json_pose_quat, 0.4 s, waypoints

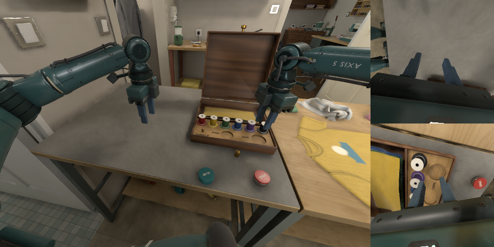R 546 -166 101, 0 1 -100, -92 -40 0, 33. L 485 229 115, 0 1 -100, 100 -1 0, 49. Base. Head 12 38. Camera 114 18 395, 77 16 -61, 21 -98 0
{"right": {"position": [0.546, -0.166, 0.101], "rotation": [0.003, -0.837, 0.548, 0.002], "gripper": 0.033}, "left": {"position": [0.485, 0.229, 0.115], "rotation": [0.005, -0.712, -0.702, -0.003], "gripper": 0.049}, "base": [0.000, 0.000, 0.000], "head": [0.208, 0.662]}

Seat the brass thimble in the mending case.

{"right": {"position": [0.509, -0.136, 0.098], "rotation": [0.002, -0.945, 0.328, 0.001]}}
